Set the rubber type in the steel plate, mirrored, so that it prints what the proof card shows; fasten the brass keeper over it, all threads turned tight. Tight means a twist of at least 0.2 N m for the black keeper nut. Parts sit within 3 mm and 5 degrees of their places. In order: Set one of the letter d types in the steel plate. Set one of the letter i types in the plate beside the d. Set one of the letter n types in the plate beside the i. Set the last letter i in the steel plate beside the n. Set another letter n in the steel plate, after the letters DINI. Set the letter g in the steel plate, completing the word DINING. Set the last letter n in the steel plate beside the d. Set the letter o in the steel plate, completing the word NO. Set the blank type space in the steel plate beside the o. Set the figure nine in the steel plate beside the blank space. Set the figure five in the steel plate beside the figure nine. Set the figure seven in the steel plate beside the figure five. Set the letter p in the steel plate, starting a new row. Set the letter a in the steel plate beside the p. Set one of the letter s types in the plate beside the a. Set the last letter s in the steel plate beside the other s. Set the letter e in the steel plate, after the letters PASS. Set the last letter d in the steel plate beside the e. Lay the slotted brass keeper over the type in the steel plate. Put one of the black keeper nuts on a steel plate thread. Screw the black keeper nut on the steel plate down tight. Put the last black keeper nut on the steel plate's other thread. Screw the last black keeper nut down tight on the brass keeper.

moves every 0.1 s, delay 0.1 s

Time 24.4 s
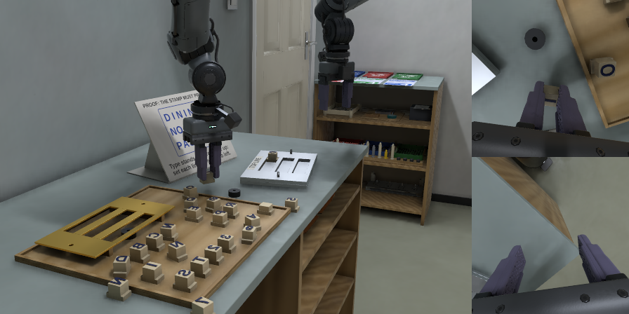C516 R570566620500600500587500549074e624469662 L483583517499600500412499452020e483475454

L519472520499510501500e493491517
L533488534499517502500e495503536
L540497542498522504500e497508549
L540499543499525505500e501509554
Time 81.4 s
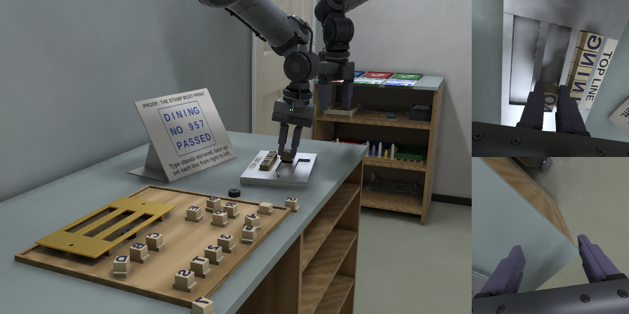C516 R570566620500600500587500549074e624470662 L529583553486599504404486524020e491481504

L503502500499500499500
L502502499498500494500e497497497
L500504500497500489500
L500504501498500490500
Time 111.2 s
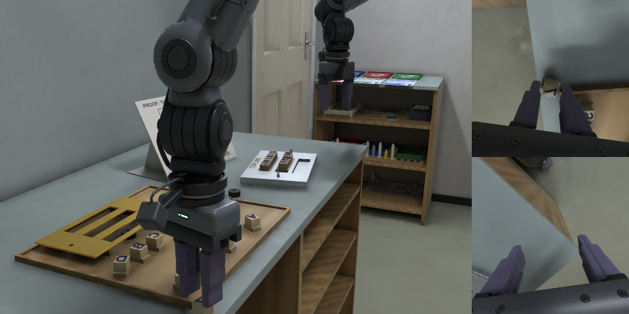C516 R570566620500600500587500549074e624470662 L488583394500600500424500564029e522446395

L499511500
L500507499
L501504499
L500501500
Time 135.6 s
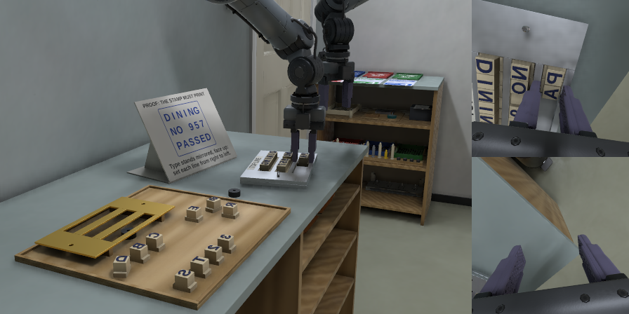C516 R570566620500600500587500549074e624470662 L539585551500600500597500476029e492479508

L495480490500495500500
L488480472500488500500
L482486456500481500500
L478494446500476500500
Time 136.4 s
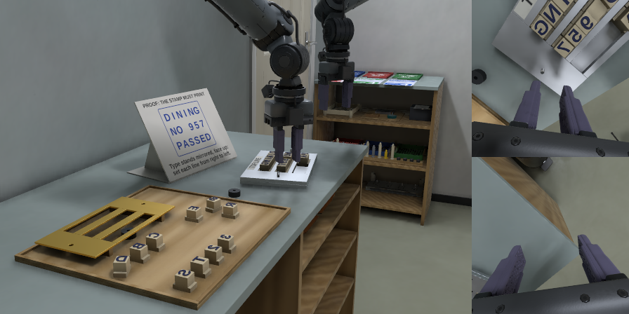C516 R570566620500600500587500549074e624470662 L525577518500600500594500533029e480473474

L476500443500463500500e510485424
L478500444500462500500e517484427
L478500446500462500500
L478501448500462500500
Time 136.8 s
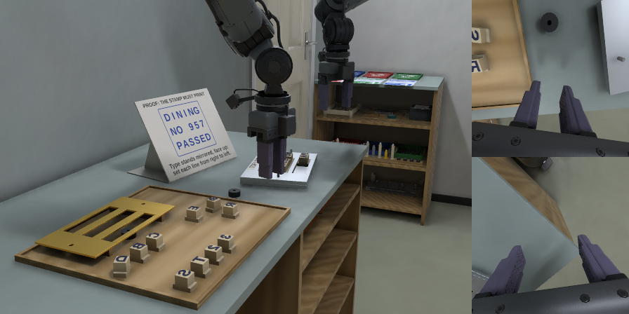C516 R570566620500600500587500549074e624469662 L515576493500600500560500580029e484466441

L478501448500462500500
L478500447500462500500
L478500447500462500500
L478500447500463500500
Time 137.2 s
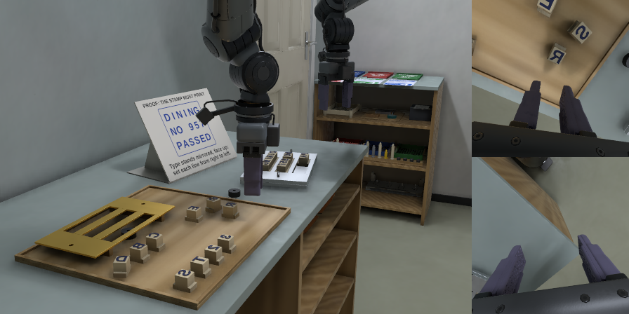C516 R570566620500600500587500549074e624470662 L505576470500600500506500600029e498458415

L478500445500463500500
L477500443500462500500
L476500442500463500500
L476500442499465500500
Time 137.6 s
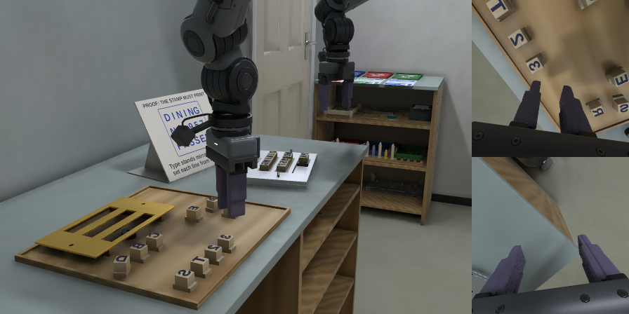C516 R570566620500600500587500549074e624470662 L495577445500600500451500587029e513451401

L476500442499468500500
L476500443500472500500
L479502449500477500500
L483506458500482501500
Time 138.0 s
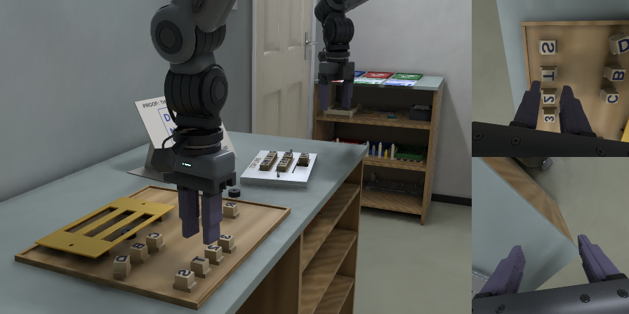C516 R570566620500600500587500549074e624470662 L485577420500600500417500556029e521446396

L488510473500488501500
L494513486499493500500
L498511496
L500506500
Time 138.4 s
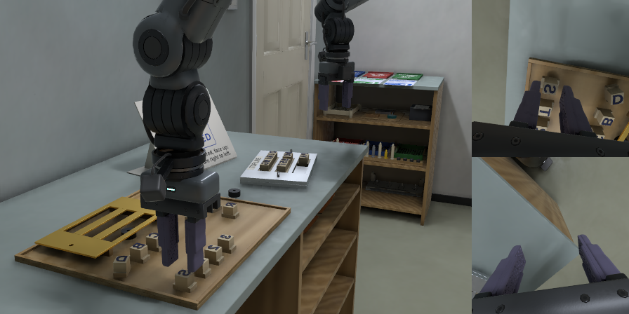C516 R570566620500600500587500549074e624470662 L480581410500600500409500541029e519448397

L500502499500500500500
hold
hold
L500506500
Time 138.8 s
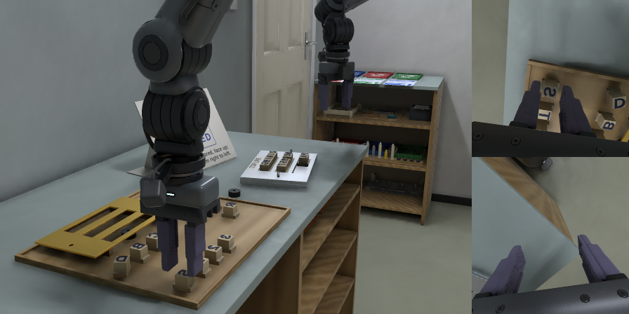C516 R570566620500600500587500549074e624470662 L480582410500600500409500541029e518448397

L500511499
L500511500
L499508500
L500505500
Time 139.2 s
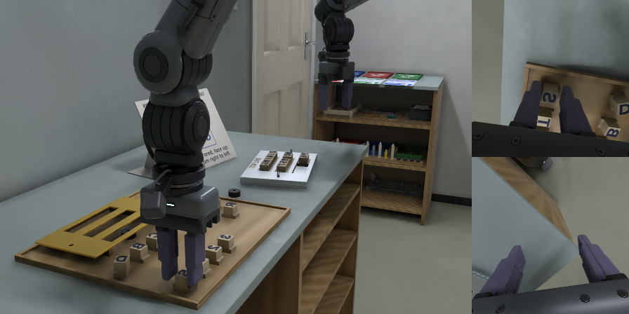C516 R570566620500600500587500549074e624470662 L480586410500600500409500541029e516450399

hold
hold
L500499499500500500484
hold
L500500500
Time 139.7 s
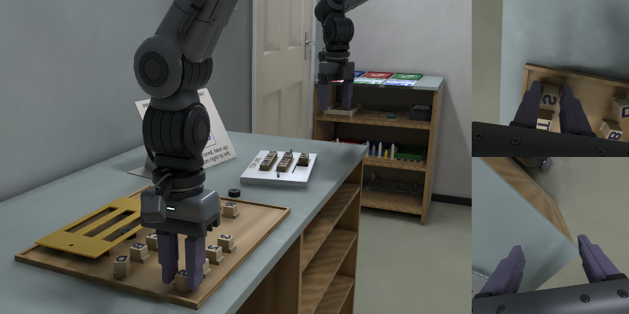C516 R570566620500600500587500549074e624470662 L480587410500600500409500541029e515451399

hold
hold
hold
hold
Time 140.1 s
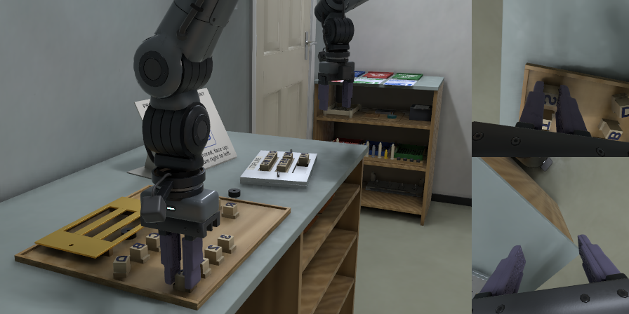C516 R570566620500600500587500549074e624470662 L480587410500600500409500541020e515451399

hold
L500490500
L500480502500500500490
L503470509500499500500
L509466520
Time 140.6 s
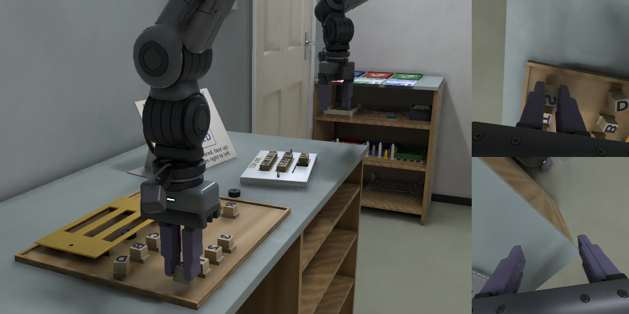C516 R570566620500600500587500549074e624470662 L480582410500600500409500541020e518449397

L516477536500499501500
L521492551501499501500
L524500559501498501500
L525500560501498501500
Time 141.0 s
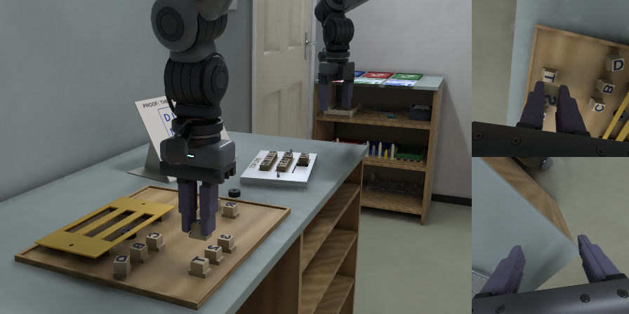C516 R570566619500600500587500549074e624470662 L487573424499600500408499539020e523444394

L525500559501498501500
L525501558501498501500e474513514
L525501559501498502500
L523499559501498502500
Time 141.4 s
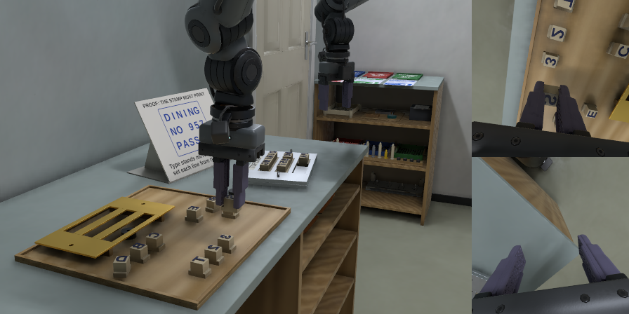C516 R570566619500600500587500549074e624470662 L498573450497600501407497536020e515449399

L525500557501497501500
L524500558501497502500
L525500558501498502500e460528552
L524500559501498501500
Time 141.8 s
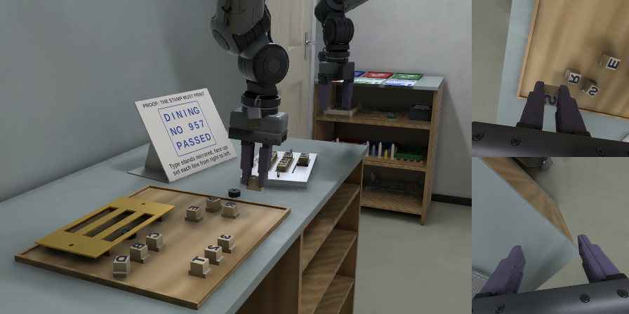C516 R570566619500600500587500549074e624470662 L508573476493600502406493533020e500459413

L524500558500497501500
L525500558500497502500
L525500559501497502500e483530582
L524500559501497501500e493526583
